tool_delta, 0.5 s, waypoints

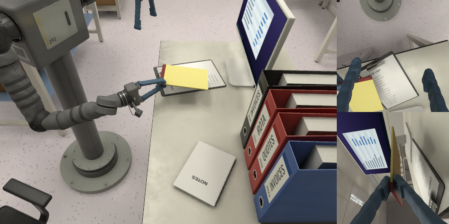R -25 681 799, 87 -3 50, 3 100 2, 4. L -101 528 1053, 0 100 0, 45 0 89, 124. Camera 785, 0 73 68, 100 0 0

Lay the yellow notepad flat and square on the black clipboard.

R448503595493464500496 L500500500500500500500
